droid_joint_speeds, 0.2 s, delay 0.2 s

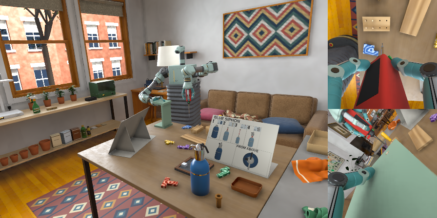R joints 37 34 -47 95 -74 49 -91, 501 -2 234, 17 98 -11, 13 -14 -98, 8, tips 0 -22 146, 1 5 144, -8 4 142. L joints 104 39 -104 80 -114 107 25, 558 277 303, 1 3 -100, 94 34 2, 38, tips 0 24 145, 21 -19 145, -28 -6 145. Torso joints 409. Base. Camera 2244 937 705, -85 -46 -26, -46 89 -7

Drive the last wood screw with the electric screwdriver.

[0.00, 0.00, 0.00, 0.00, 0.00, 0.00, 0.00, 0.69, 0.000, 0.000, 0.000, 0.000, 0.000, 0.000, 0.000, 0.000, 0.000, 0.23, -0.39, 0.06, -0.18, 0.11, 0.26, 0.09, 0.83, 0.000, 0.000, 0.000, 0.000, 0.000, 0.000, 0.000, 0.000, 0.000, 0.000, 0.000, 0.000, 0.00]
